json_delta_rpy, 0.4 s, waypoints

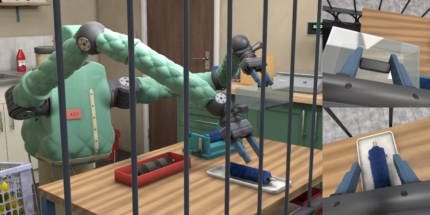R 985 268 86, 65 18 -73, 27 -96 0, 63. L 654 616 253, 68 11 -72, 16 -99 0, 52. Base. Camera 2033 -666 522, -85 49 -20, 50 87 -1

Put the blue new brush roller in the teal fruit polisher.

{"right": {"position": {"x": 1.0, "y": 1.9, "z": -61.2}, "rotation": {"roll": 0.4, "pitch": -0.1, "yaw": 0.5}}, "left": {"position": {"x": 0.7, "y": 0.2, "z": -0.1}, "rotation": {"roll": -0.1, "pitch": 0.0, "yaw": 0.0}, "grip": 0.37}}
